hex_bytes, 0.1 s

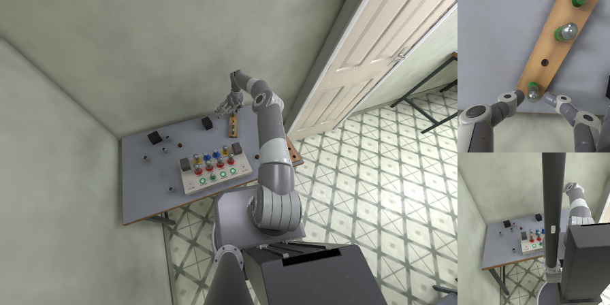R 36 857 831, -6 100 3, -93 -5 -37, 30, tips 0 -28 176, 30 125 157, 0 26 178, -30 125 157. Camera 1727, 0 87 48, 100 0 0

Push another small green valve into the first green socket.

7FF802828800800800DAB80080F8008008008008007F4800800800800
